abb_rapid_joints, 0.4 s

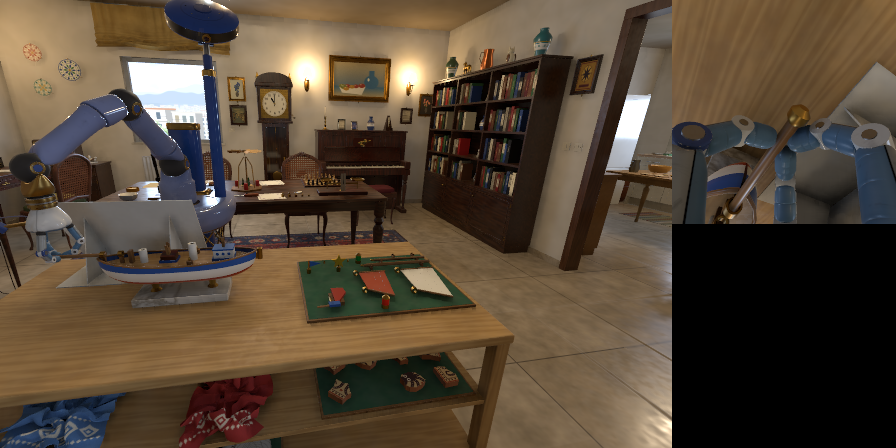R joints 8 45 -20 85 20 55 146, 558 -181 137, 0 5 -100, -100 1 0, 9, tips 0 -15 132, 10 6 131, -9 7 131. Torso joints 576. Base. Camera 1477 400 507, -93 19 -31, 20 98 2
MoveAbsJ [8.3,44.6,-19.8,84.6,20.0,55.5,146.1], vmax, fine, tool0;
g_MoveTo 9.3;
Set_thumb [0.0,-15.4,132.2];
Set_index [9.8,6.4,130.7];
Set_middle [-8.5,6.5,131.0];
Set_torso [575.9];
Set_base [0.0,0.0,0.0];

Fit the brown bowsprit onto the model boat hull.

MoveAbsJ [7.1,44.0,-19.8,85.7,20.1,55.0,147.0], vmax, fine, tool0;
g_MoveTo 0.0;
Set_thumb [0.0,-12.8,130.3];
Set_index [8.8,5.3,129.7];
Set_middle [-7.2,4.2,129.6];
